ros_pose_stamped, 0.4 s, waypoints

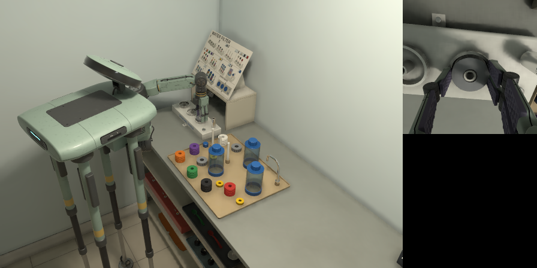R 719 58 75, 0 0 -100, -17 -99 0, 55. Base. Camera -608 -1247 1243, 59 57 -57, 70 -71 0
pose: {position: {x: 0.7192, y: 0.0582, z: 0.0750}, orientation: {x: -0.996, y: 0.086, z: 0.001, w: 0.001}}
gripper: {position: 0.0554}
base: {forward: 0.0000, left: 0.0000, turn_left: 0.000}

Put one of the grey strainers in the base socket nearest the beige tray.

pose: {position: {x: 0.7191, y: 0.0582, z: 0.0730}, orientation: {x: -0.996, y: 0.090, z: 0.000, w: 0.001}}
gripper: {position: 0.0676}
base: {forward: -0.0002, left: 0.0001, turn_left: 0.000}
